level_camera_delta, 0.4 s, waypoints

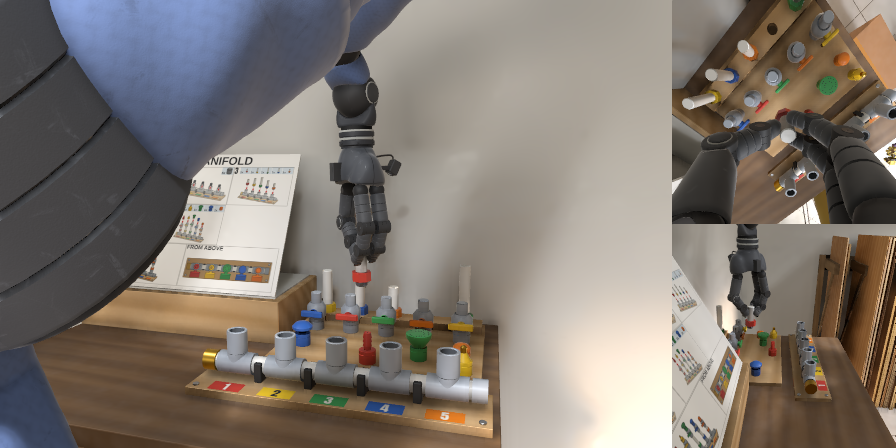R 41 168 881, 3 100 -3, 42 -4 -91, 5, tips 0 -15 176, 15 12 177, -15 15 178. Camera 1168, 0 14 99, 100 1 0

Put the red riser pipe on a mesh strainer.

R428494451497405500495t500516493i500489495m500484494
